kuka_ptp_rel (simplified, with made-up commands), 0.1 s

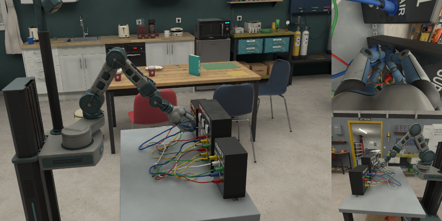R joints -63 70 26 122 -7 -17 37, 660 121 148, 76 2 -65, 47 -70 54, 9, tips 0 -19 158, 8 0 153, 0 9 153, -21 0 158. Torso joints 589. Base. Camera 348 -1524 862, 9 93 -35, 99 -11 -3

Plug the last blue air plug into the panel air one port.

PTP_REL {A1 0.38, A2 -0.28, A3 0.04, A4 -0.46, A5 -0.15, A6 0.53, A7 -0.25}
GRIP(0.0)
SET_thumb({thumb_x 0.0, thumb_y -5.9, thumb_z 4.0})
SET_index({index_x 6.9, index_y 0.0, index_z 6.0})
SET_middle({middle_x 0.0, middle_y 7.0, middle_z 7.0})
SET_ring({ring_x -7.0, ring_y 1.0, ring_z 7.0})
